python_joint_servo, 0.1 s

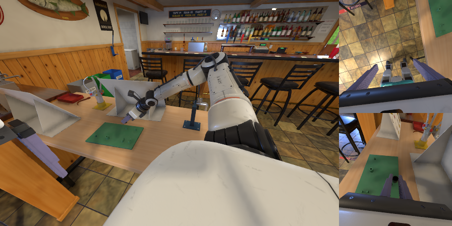R joints -39 108 10 99 78 -12 27, 573 -466 972, 74 10 -67, 13 -99 0, 20. L joints 118 8 -88 90 118 -96 84, 371 -33 1157, 0 0 -100, 0 -100 0, 128. Torso joints 407. Base. Head -66 34. Camera 105 -81 1395, 34 -75 -57, -91 -41 0
right.servo_j([-0.676, 1.891, 0.173, 1.732, 1.357, -0.205, 0.474])
right.gripper.move(0.020)
left.servo_j([2.054, 0.132, -1.529, 1.567, 2.053, -1.670, 1.470])
left.gripper.move(0.128)
torso.move(0.407)
base.move(0.000, 0.000, 0.000)
head.move(-1.150, 0.601)

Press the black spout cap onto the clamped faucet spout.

right.servo_j([-0.527, 1.801, 0.078, 1.780, 1.353, -0.267, 0.401])
right.gripper.move(0.000)
left.servo_j([2.057, 0.131, -1.528, 1.567, 2.054, -1.671, 1.472])
head.move(-1.149, 0.601)
